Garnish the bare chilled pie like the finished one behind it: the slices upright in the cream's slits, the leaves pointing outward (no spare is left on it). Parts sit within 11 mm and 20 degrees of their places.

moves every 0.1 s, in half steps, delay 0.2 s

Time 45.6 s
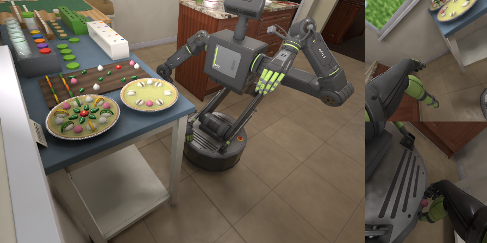C542 R533769495501600499547499412051t515512625i521579625m504578625r487578621l472580609e483665551 L592599417499600500569500573096t515512623i521394624m504394625r487393622l472396602e663599413

Rt500502500i500499500m499500500
Rt500507500i500496500m500499500
Rt500503500i500499500
Rt501507499i500497500
Rt500503500i500498500
Rt500507499i500496500m500499500
Rt500501500i500498500m500501500
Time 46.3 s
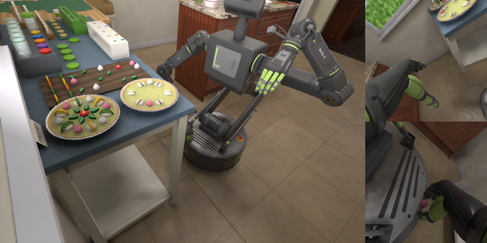C542 R533769495501600499547499412049t515514625i521578626m504576625r487577621l472579610e483665551 L592599417499600500569500573096t515512623i521394624m504394625r487393622l472396602e663599413

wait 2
R498502502r500497500l500497500
Rt500504500i500497500m500499500r500494500l500494500
R498500502i500495500m500496500r500496500l500497500
Rt500504500m500495500r500495500l500496500
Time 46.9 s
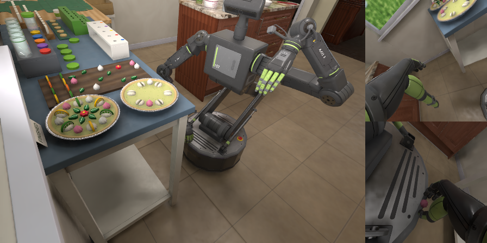C542 R533769495501600499547499412044t515518624i521577626m504577625r487577621l472579610e483665551 L592599417499600500569500573096t515512623i521394624m504394625r487393622l472396602e663599413

Rt500504500i500494500m500495500r500496500l500496500
Rt500504500i500494500m500495500r500496500
Ri500494500m500495500r500496500l500495500
Rt500504500i500493499m500495500r500496500l500495500
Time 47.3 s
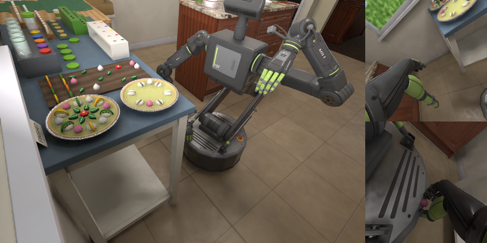C542 R533769495501600499547499412036t515522624i521573626m504572625r488570621l472573610e483665551 L592599417499600500569500573096t515512623i521394624m504394625r487393622l472396602e663599413

Rt500504500i500493499m500495500r500496500l500495500
Rt500504500i500494500m500495500r500496500l501494500
Rt500504500i500496500m500495500r500496500l501494500
Rt500505500i500496500m500495500r500496500l500494500
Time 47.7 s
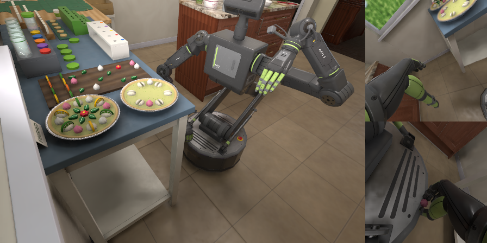C542 R533769495501600499547499412025t515526624i521566625m504566625r488565621l472567610e483665551 L592599417499600500569500573096t515512623i521394624m504394625r487393622l472396602e663599413

Rt500505500i500495500m500495500r500496500l500494500
Rt500501500i500495500m500501500r500496500l500494500
Rt500505498i500499499m500499499r500496500l500498500
Rt500509497i500498498m500498498
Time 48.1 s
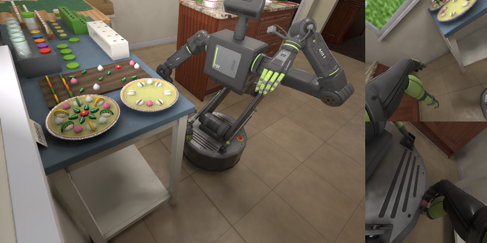C542 R533769495500600499547499412019t515528625i521562626m504561626r488561621l472560610e483665551 L592599417499600500569500573096t515512623i521394624m504394625r487393622l472396602e663599413

Rm500497499
Ri500497499r500499500
R500500500t500506499
Ri500496499
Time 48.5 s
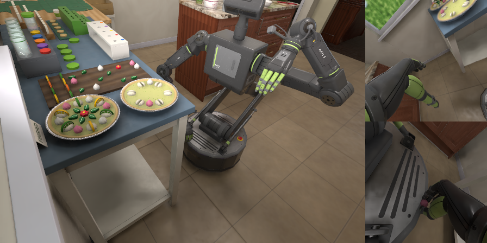C542 R533769495500600499547499412017t515529624i521562625m504562625r488557621l472558610e483665551 L592599417499600500569500573096t515512623i521394624m504394625r487393622l472396602e663599413

hold
Rt500507499
hold
R500496500e495496494
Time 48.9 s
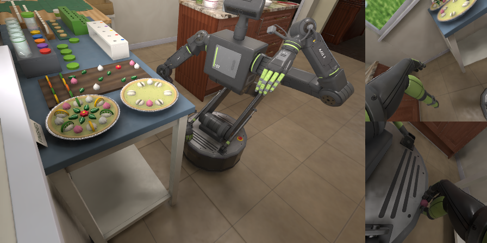C542 R533769495500600499547499412017t515530624i521562625m504562625r488556621l472558610e483665551 L592599417499600500569500573096t515512623i521394624m504394625r487393622l472396602e663599413

R500490502i499496499e493492493
R504484504
R509482505
R517482508
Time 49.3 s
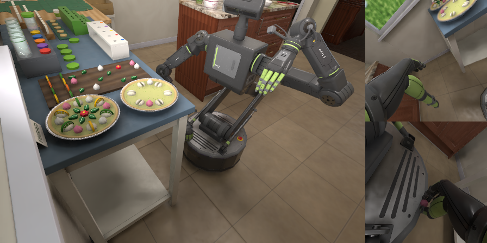C542 R533768495500600499547499412017t515530625i521562625m504562625r488556621l472558610e482664550 L592599417499600500569500573096t515512623i521394624m504394625r487393622l472396602e662599413

R519480510
R513486507
hold
R500500500
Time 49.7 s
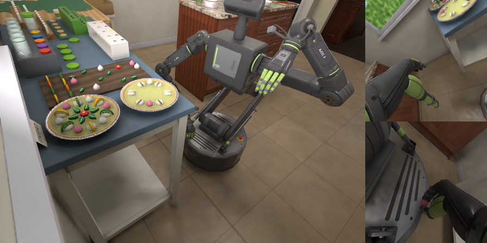C542 R537764497500600499547499412017t515530625i521562625m504562625r488556621l472558610e480663550 L592599417499600500569500573096t515512623i521394624m504394625r487393622l472396602e663599413

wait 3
R498494498
R496486498
R489474495
R487462493
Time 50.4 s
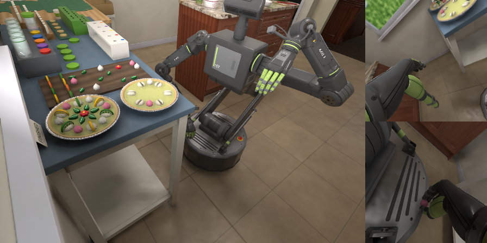C542 R537763497500600499548499412017t515530625i521562625m504562625r488556621l472558610e480662550 L592599417499600500569500573096t515512623i521394624m504394625r487393622l472396602e663599413

R481448490
R477438488e464448485
R473426487e462436484
R469414487500502498500e461424490
